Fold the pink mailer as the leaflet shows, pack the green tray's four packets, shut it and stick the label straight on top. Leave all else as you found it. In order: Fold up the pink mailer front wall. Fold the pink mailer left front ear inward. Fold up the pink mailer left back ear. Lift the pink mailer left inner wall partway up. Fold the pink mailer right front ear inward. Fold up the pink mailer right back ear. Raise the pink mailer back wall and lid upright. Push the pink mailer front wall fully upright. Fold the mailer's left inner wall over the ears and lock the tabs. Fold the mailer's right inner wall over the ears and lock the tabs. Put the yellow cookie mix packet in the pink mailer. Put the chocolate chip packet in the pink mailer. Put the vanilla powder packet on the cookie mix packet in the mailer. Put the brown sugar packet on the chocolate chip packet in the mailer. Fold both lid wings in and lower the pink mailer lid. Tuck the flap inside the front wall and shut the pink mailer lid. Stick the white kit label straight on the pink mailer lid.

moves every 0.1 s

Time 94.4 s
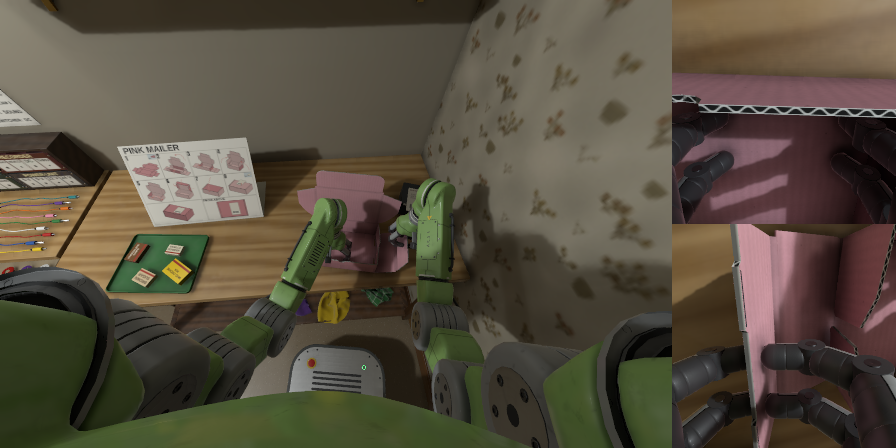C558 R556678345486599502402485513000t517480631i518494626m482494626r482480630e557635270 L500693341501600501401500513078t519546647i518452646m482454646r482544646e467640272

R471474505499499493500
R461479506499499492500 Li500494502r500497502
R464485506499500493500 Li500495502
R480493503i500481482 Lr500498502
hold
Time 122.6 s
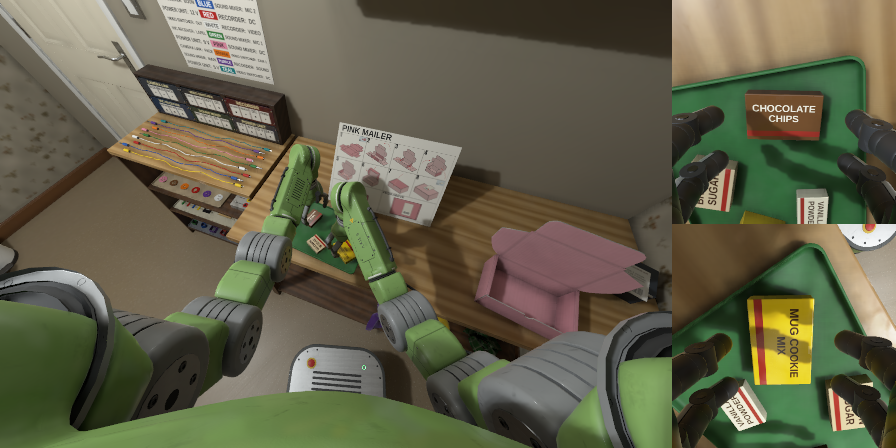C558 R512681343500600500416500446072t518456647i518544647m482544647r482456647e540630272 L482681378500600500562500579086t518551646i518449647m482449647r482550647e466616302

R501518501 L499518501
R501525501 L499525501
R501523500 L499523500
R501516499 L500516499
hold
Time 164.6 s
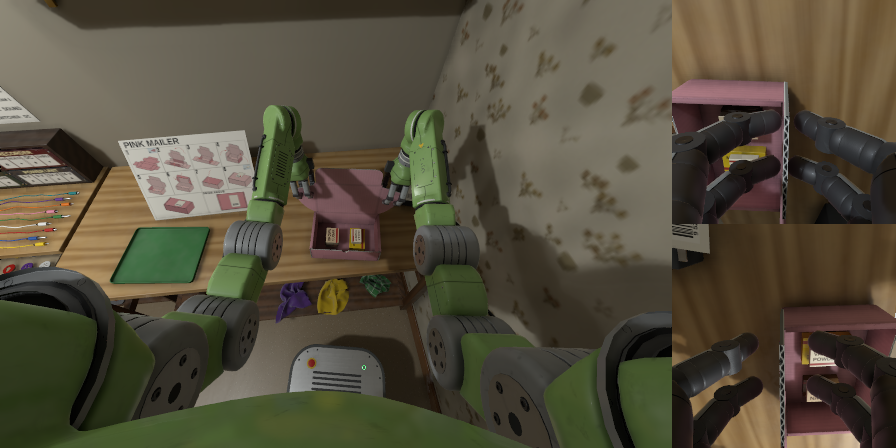C558 R548652373485599498494497400034t519475647i518525646m482525646r482475646e555603298 L480652377514599497506502600008t518514642i518490641m482490641r482510641e462609305

R500498498 Li500482506m500482506r500517506
R499498497 Li500490503m500490503r500510503
Lr500503501
hold
hold
Rt500505499i500496500m500496500r500504500 Lt500497501i500504500m500504500r500495500
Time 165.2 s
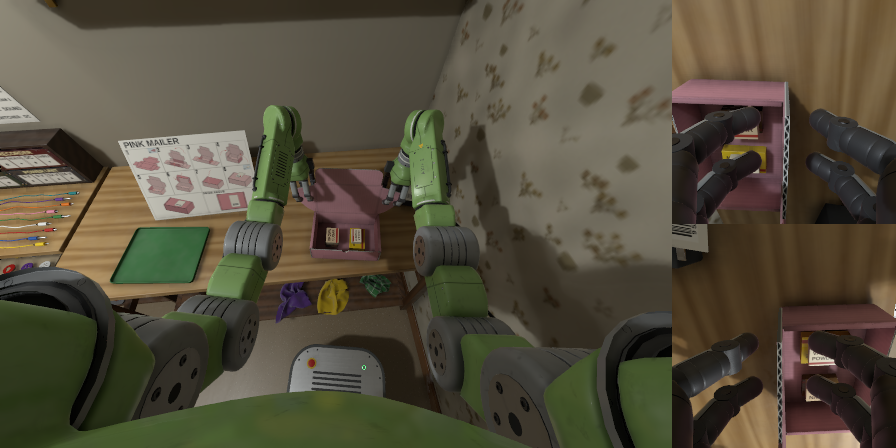C558 R548652373485599498494497400034t519475647i518525646m482525646r482475646e555603297 L480652377514599497506502600034t518525646i518475647m482475647r482525647e462609305

Rt500506499i500495500 Lt500496501i500505500m500505500
Rt500506500m500495500r500505500 Lt500496500i500505500m500505500r500495500
Rt500504500i500495500m500495500r500505500 Lt500494500i500505500m500505500r500494500
Rt500504500i500495500m500495500r500505500 Lt500494500i500505500m500505500r500495500
Rt500505500i500495500m500495500r500505500 Lt500495500i500505500m500505500r500494500
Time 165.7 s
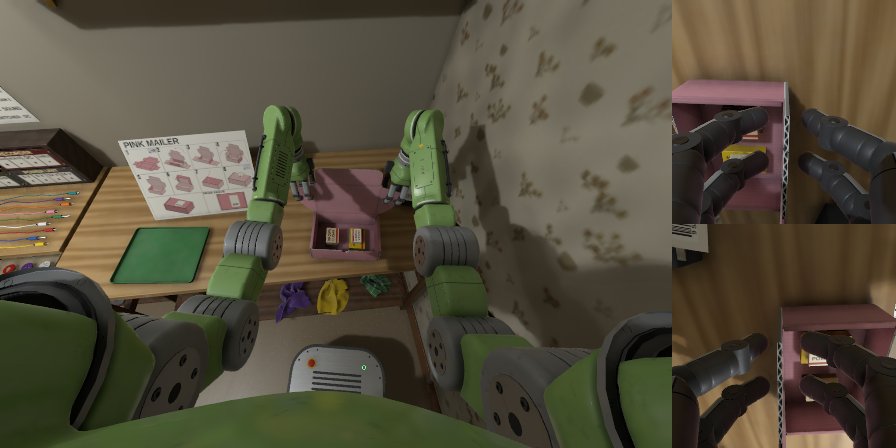C558 R548652373485599498494497400020t519482646i518519647m482518646r482482646e555603297 L480652377514599497506502600020t518518647i518482647m482482647r482518647e462609304

Rt500505500i500495500m500495500r500505500 Lt500494500i500505500m500505500r500494500
Rt500504500i500495500m500495500r500505500 Lt500494500i500505500m500505500r500494500
Rt500505500i500495500m500495500r500505500 Lt500495500i500505500m500505500r500494500
Rt500505500i500495500m500495500r500505500 Lt500494500i500505500m500505500r500494500
Rt500505500i500495500m500495500r500505500 Lt500494500i500505500m500505500r500494500
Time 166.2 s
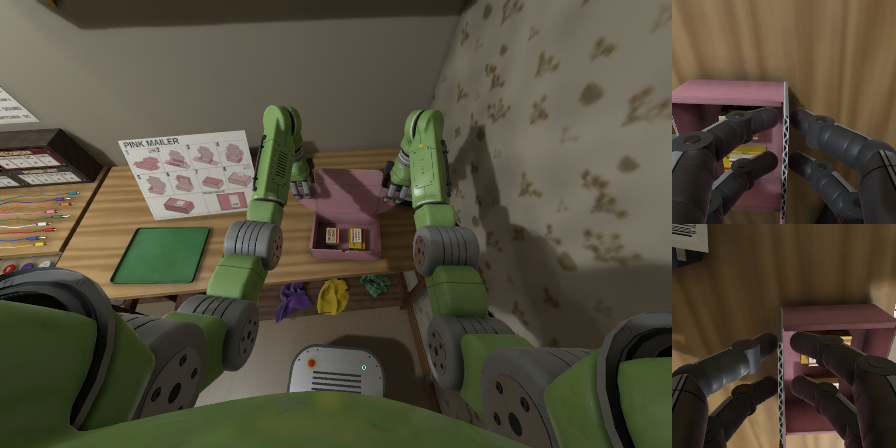C558 R548652373485599498494497400006t519490647i518512647m482512647r482489647e555603297 L480652377514599497506502600005t518510647i518489647m482489647r482510647e462609304

Rt500505500i500495500m500495500r500505500 Lt500495500i500505500m500505500r500494500
Rt499500500i500495500m500495500r500505500 Lt500498500i500503500m500501500
Rt500501500i500499500m500497500r500501500 Lt500490495i500514493m500515493r500486493
Rt500510495i500486493m500486493r500514493 Lt500479488i500530482m500530482r500471481
R500499499t500522488i500471482m500472482r500529482 Lt500471480i500541469m500541469r500460468
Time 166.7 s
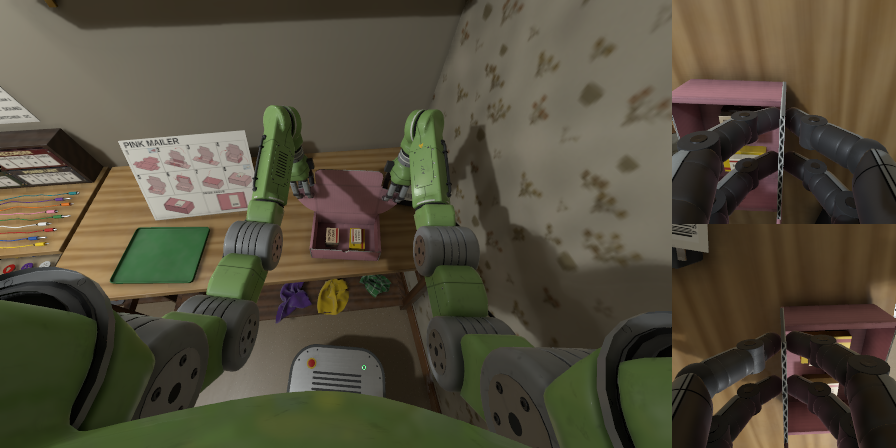C558 R548652373485599498494497400000t518492647i518508647m482507647r482492647e555603297 L480653377514599497506503600000t518505646i518492646m482492646r482505647e462609305

Rt500530480i500460470m500461470r500540469
Lr500462470
R500498497501505500500i500462471r500538471 L500498497500495500500m500539471
R500498493501517499500r500538472 L500499493501484500500
R499499489501526499500t500527482 L500499490501474500500
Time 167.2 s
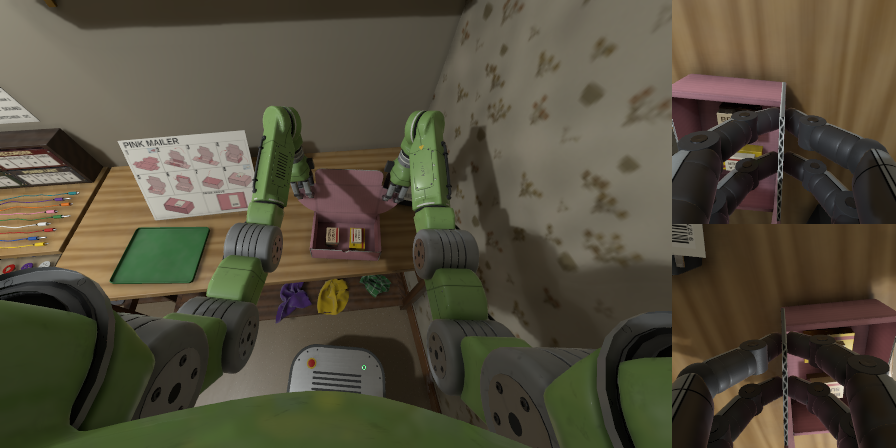C558 R548652371486599500483498401000t518494646i518506646m482506646r482494645e555605295 L480652376514599499496502600000t518505646i518493646m482492646r482504646e462611302

R497499488501530500500 L501499488501470500500
R496499489501531500500 L502499488501469500500
R496500490501531500500 L504500489501469500500
R495500491501530500500 L505500490501469500500
R493500492501531500500 L506500491501469500500
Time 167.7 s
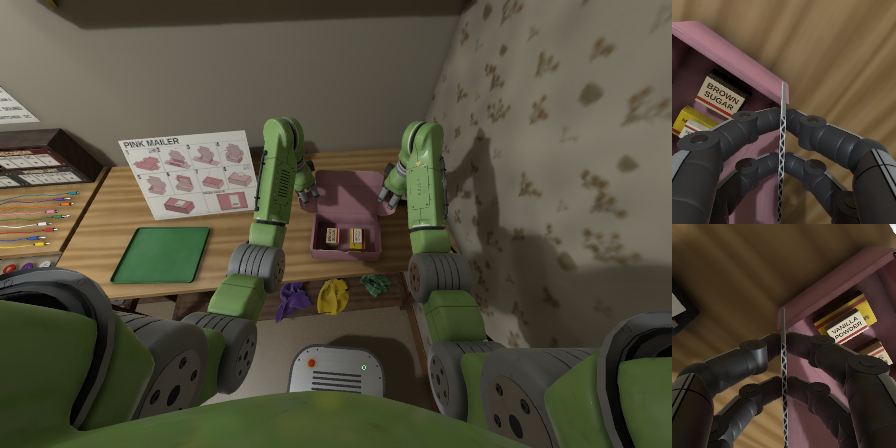C558 R547652367489599510434500425000t518494646i518506645m482506646r482494645e553614287 L481652372512599509443499582000t518505646i518493646m482492646r482504646e462620295

R493499492501531500500 L506500492501469499500
R492499492501531500500 L507500492501469499500
R491499493501531501500 L508499492501469499500
R491500495501530501500 L508500493501470499500
R491500495502529501500 L508501493502471498500
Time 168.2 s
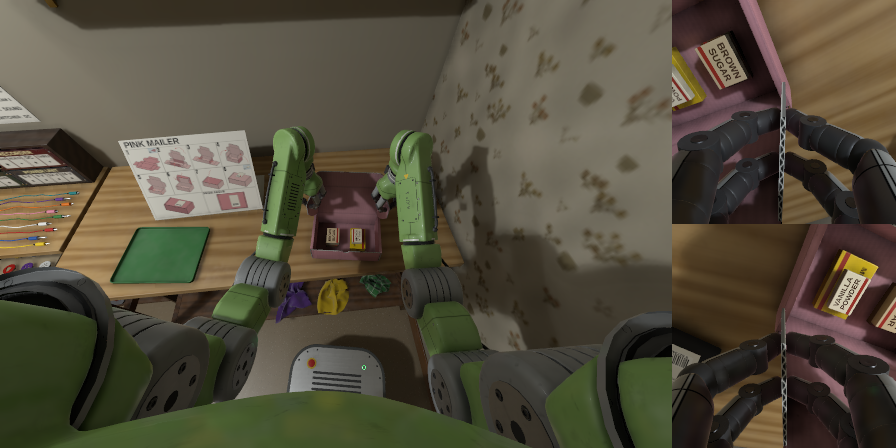C558 R543652364496599516404501473000t518494646i518506645m482506645r482494645e550620283 L484653368505599516408499538000t518505646i518493646m482492646r482504646e465625291

R491501493505527502500 L508501492505473498500
R491502491507526502500 L508502490507474498500
R492502490508525502500 L508502490508475497500
R493503489510520502500 L506504489510480496500
R495507485515511501500 L503507485514489497500
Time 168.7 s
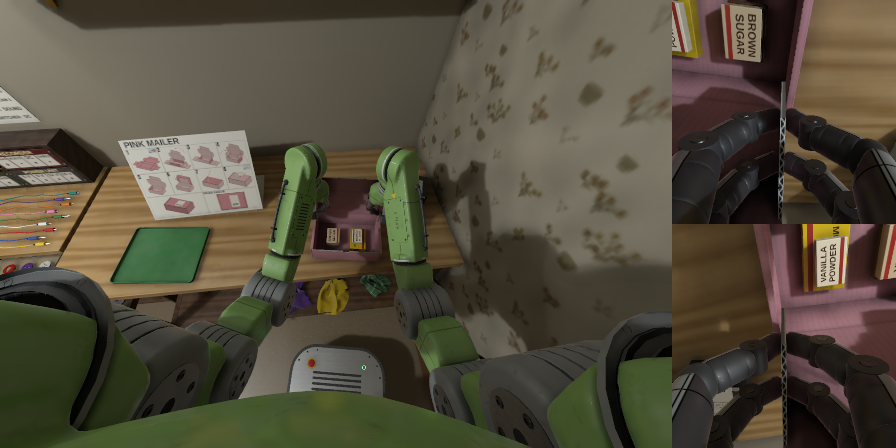C558 R539654361504596529402498518000t518494646i518506645m482506645r482494645e547628274 L487654364500595530400502493000t518505646i518493646m482492646r482504646e466633282

R497510482519503500500 L501510481518497498500
R497511480520500499500 L500512480521500499500
R498512481520499499500 L500513481521500499500
R498514483521499499500 L500515483520500499500
R498515485521500499500 L500516485520500499500
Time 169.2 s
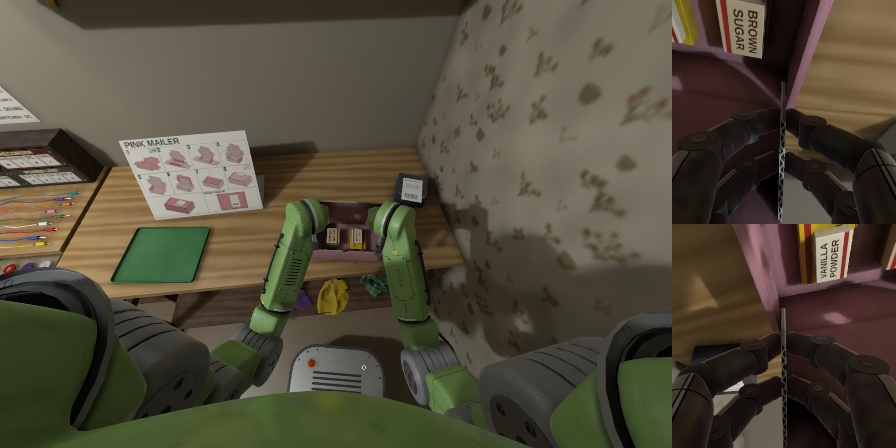C558 R539660353506580560402492520000t518494646i518506645m482506645r482494645e551641247 L487660357501580561401508491000t518505646i518493646m482492646r482504646e458644256

R498516486521500499500 L500518486521500499500
R498517487521499499500 L500519487521500499500
R498518488521499499500 L500520488521500499500
R499519489521500498500 L500521489521500499500
R499520490521500498500 L500521491521500499500
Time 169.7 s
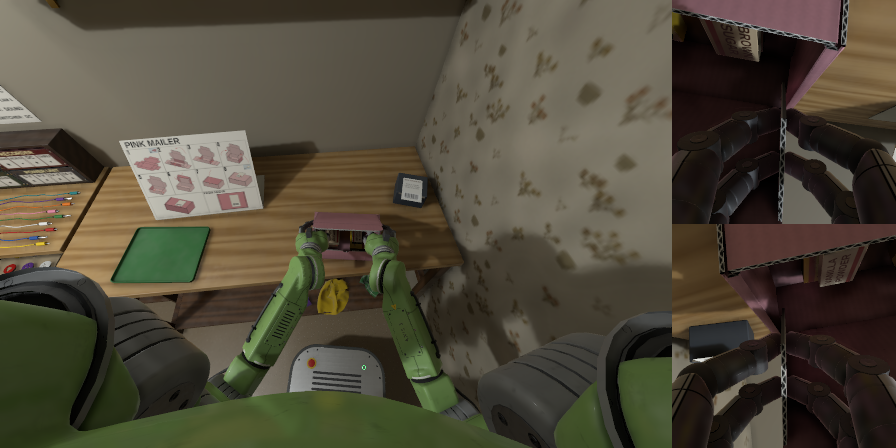C558 R538668348508553585402488517000t518494646i518506645m482506646r482494645e559643223 L487668352502552586401512495000t518505646i518493646m482492646r482504646e446645233

R498517492518499499500 L501519493517501499500
R498511495511498500500 L502512495510502499500
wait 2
L501501500
Rt500518490i500475485m500475485r500525485
Rt500503498i500495498m500495498r500505498
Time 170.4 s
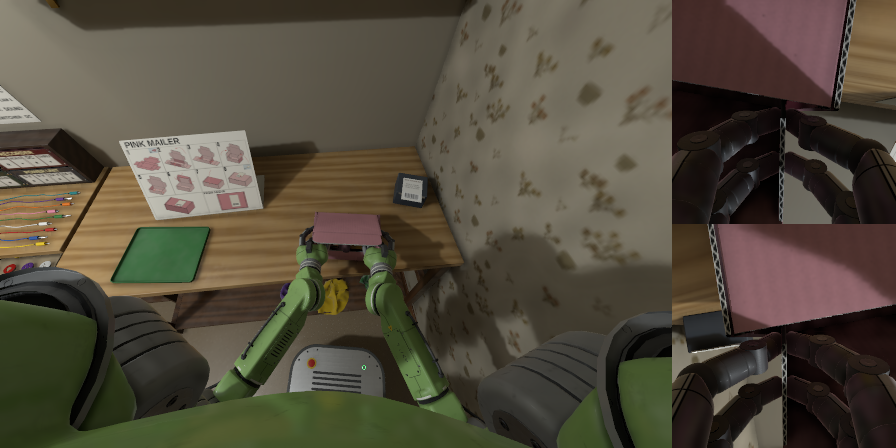C558 R538672346508538592402485514000t518494646i518507646m482506645r482493646e562643217 L487672350504537593401514498000t518505646i518493646m482493646r482505646e441644228

Rt500499500i500501500m500501500r500499500
Rt500499500i500501500
Rt500499500i500502500m500502500r500500499
Rt500499499i500502499m500502499r500499499
Rt500493499i500507500m500509500r500494499
Rt500486500i500513501m500515501r500486500
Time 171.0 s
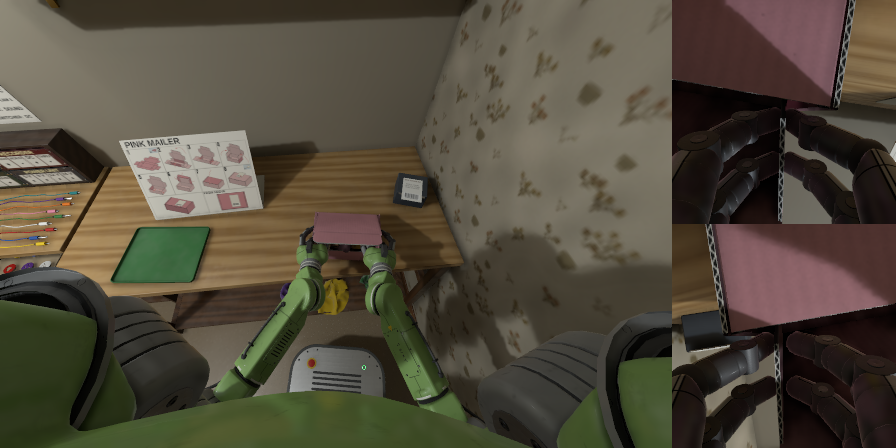C558 R538672346507537592402486514009t518487646i518512646m482511645r482487646e562643217 L487672350504537593401514498000t518505646i518493646m482493646r482505646e441644228

Rt500479499i500518501m500522501r500479499
R500500500t500473499i500520500m500528500r500480500
Rt501469498i500520500m500534498r500482500
Rt501475498i500520500m500535496r500484501
Rt500491501i500515500m500529496r500487501
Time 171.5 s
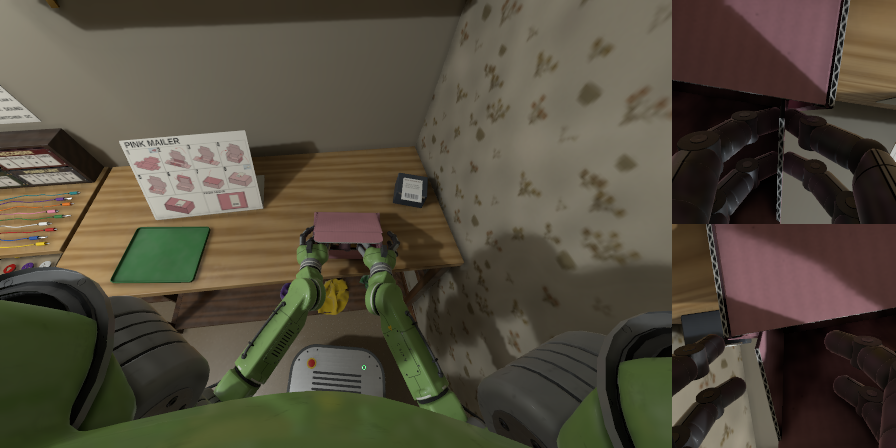C558 R538672346507538592402486513075t519449644i518540647m482550644r482460646e562643217 L487672350503537593401514498000t518505646i518493646m482492646r482505646e441644228

Rt500502502i500509500m500520497
Rm500511499 L500502499500500500500
Rt500504501m500503500
R500499498m500498501
R499497494m500495502
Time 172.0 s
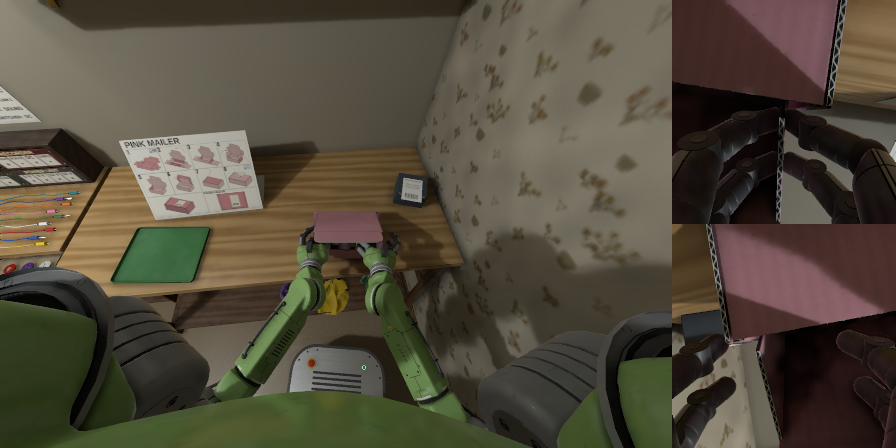C558 R538672345507538592402486513076t519454646i518546646m482560643r482454647e562643217 L487672350503537593401514498000t518505646i518493646m482492646r482504646e441644228

R499493486m500492503
R500488472m500491503
R506487467498500500500m500491502
R521490475494500500500m500492501
R535493487489499499500
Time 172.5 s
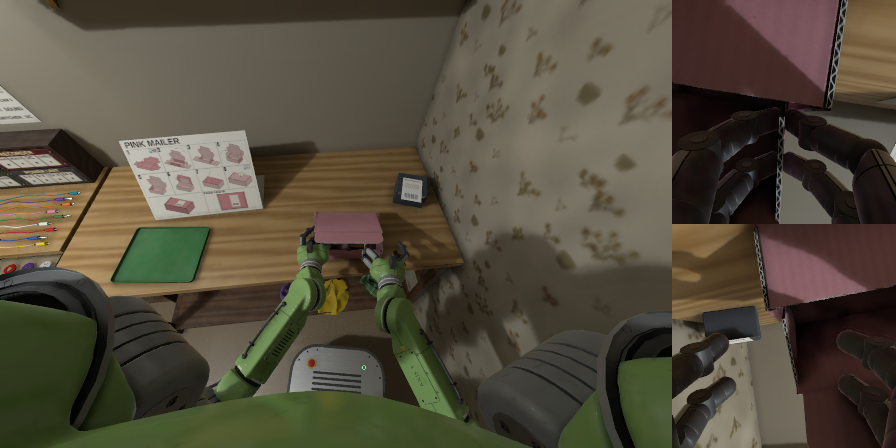C558 R543667333507543590402487514076t519454646i518546646m482549647r482454647e567638207 L487672350503537593401514498000t518505646i518493646m482492646r482504646e441644229

R544496498486499499500
R545495507484498499500m500498500
R535492516479496499500e467505542 L499500500e500500498
R524487524473495499500e487502570 Le500501499
R515484529467495499500e503492592 Le500501501
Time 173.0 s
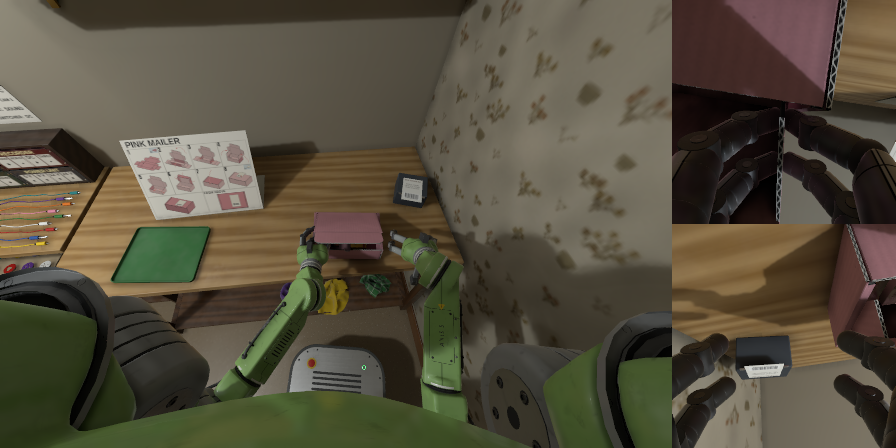C558 R562664340503574567401493512076t519454646i518546646m482546647r482454647e551638219 L487672350503537593401514498000t518505646i518493646m482492646r482504646e441644229

R508481532464495499500e510481604 Le500500499
R499479533465496498500
R491480532468496498500
R479483528473497499500
R463488522481499500500
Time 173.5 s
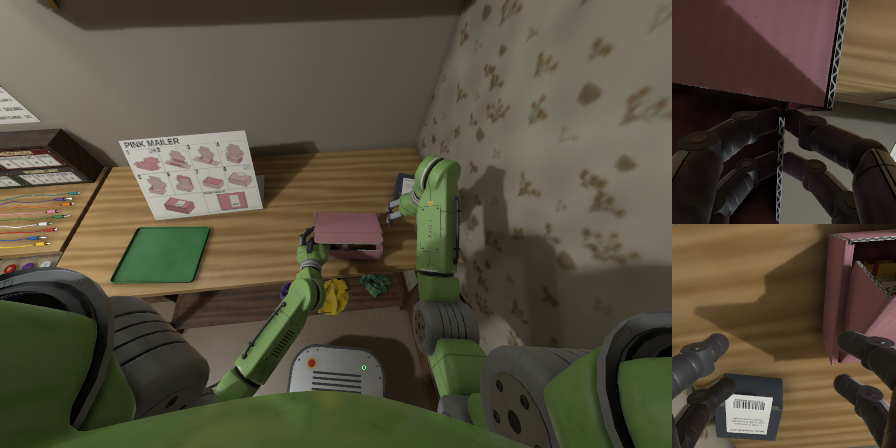C558 R557656354500598519400499506076t519454646i518546646m482546647r482454647e554623267 L487672349503537593401514498000t518505646i518493646m482492646r482504646e441644228

R451494516488499500500
R446497511493499500500
R446501505496500500500
R446507500497500500500
R454513496498500501500
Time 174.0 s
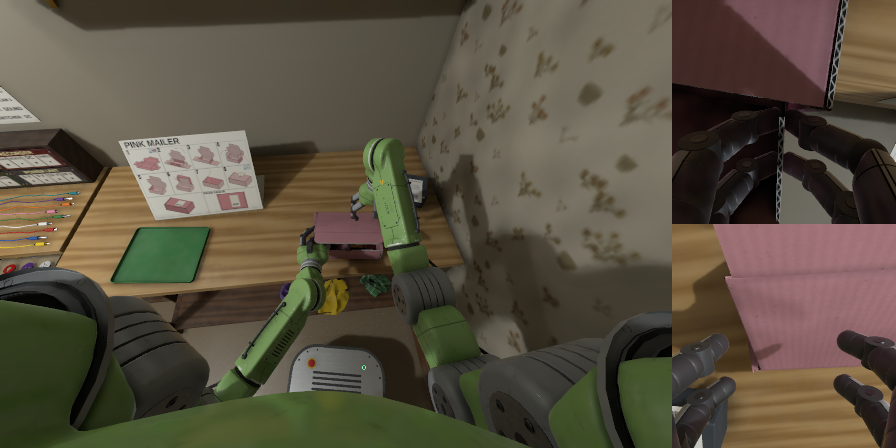C558 R529657358501600507400501506076t519454646i518546646m482546647r482454647e545616281 L487672349503537593401514498000t518505646i518493646m482492646r482504646e441644228

R468518496 Lt501474482r500463471
R483517497
R494509498
hold
R501502498
Rt500502501
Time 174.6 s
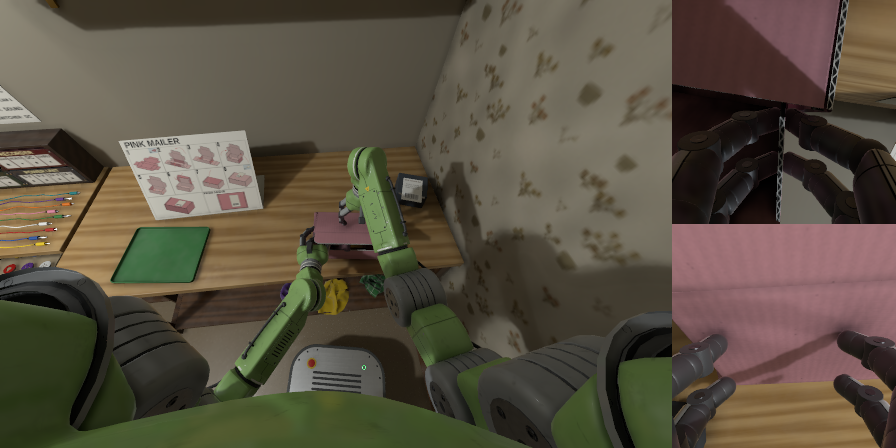C558 R523662357501600507400500506077t518453646i518546646m482546647r482454647e542619281 L487673350503537593401513498000t519505645i518493646m482492646r482504646e441644228

Lt500484491i500524486m500524486r500477486
Lt500499499i500503499m500503499r500497499
Lt500501500i500499500m500499500r500501500
Lt500501500i500499500m500499500r500501500
Rt500502500 Lt500502500i500499500m500499500r500501500
Lt501503500i500498500m500498500r500502500
Lt501510501i500492500m500491500r500510500
Lt501515501i500490500m500487500r500513500
Lt501517501i500493500m500485500r500510500
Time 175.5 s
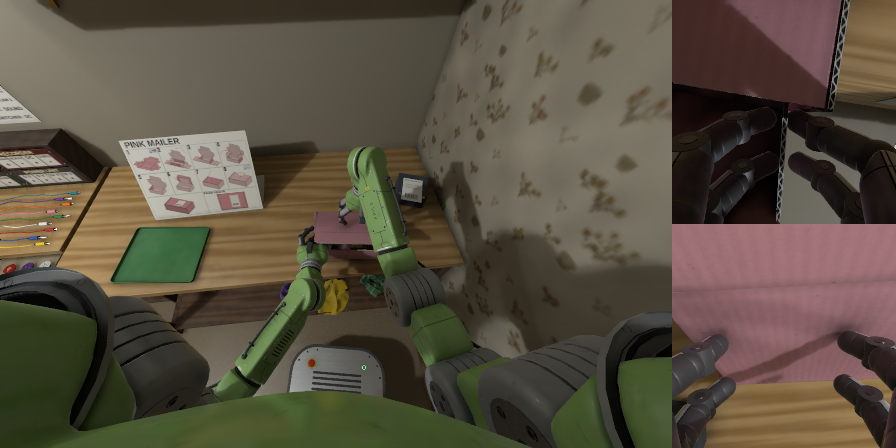C558 R523662358501600507400500506076t518454647i518546646m482546647r482454647e542619281 L487672350503537593401514498009t518510644i518485646m482488645r482514646e441644228

Lt501517502m500485501
Rt501502500 Lt501514502m500486501
Lt501509501m500493501
Rt501503500 Lt500495499i500509497m500507499r500491497
Lt500480495i500524490m500524492r500476490
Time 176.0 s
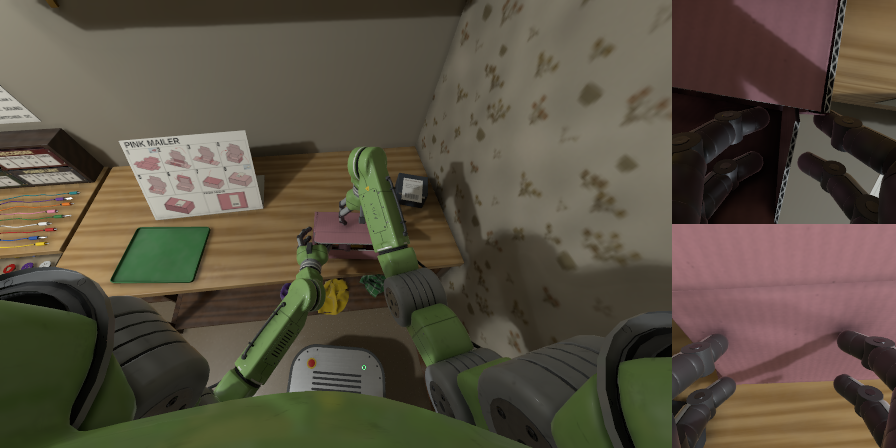C558 R523662358501600507400500506076t519453647i518546646m482546647r482454647e542619281 L487673349503537593401514498029t519527646i518483646m482477645r482518646e441644228

Lt499469488i500536480m500538482r500464480
Lt500471486i500533479m500536479r500467479
L502499496500499500500t500481491i500520488m500523488r500477487
L504496491500498500500t500488495i500511494m500514494r500486493
L504493482500497499500t500494498i500503499m500506499r500495498
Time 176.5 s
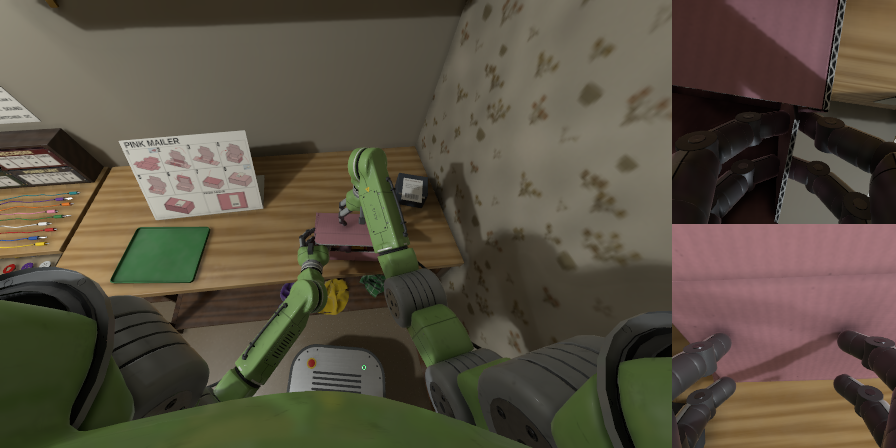C558 R523662357500600507400500506074t519455647i518546646m482546647r482454647e542620281 L488672348502538593401513497002t518515644i518497641m482491642r482505642e440644228

Rt499500500 L502488470t500498500i500499502m500501501r500499500
Rt499499500 L494486467499500499500t500500501i500496502m500499501r500502501
Rt499498500 L480488476495501500500t500505502i500493503m500496501r500503501
L467493489491501501500t500505502i500493503m500495502r500505502
Rt500498500 L456497500487501502500t500504502i500486504m500491503r500512504
